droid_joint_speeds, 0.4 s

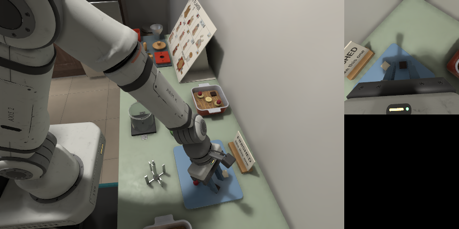R joints 0 25 126 -74 20 -70, 564 -70 55, 39 -32 -86, -65 -76 -1, 32. Torso joints 483. Camera 416 -259 626, 5 63 -77, 100 -8 -1

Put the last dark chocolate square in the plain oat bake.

[0.02, 0.01, 0.01, -0.05, -0.01, 0.05, 0.71, 0.000]
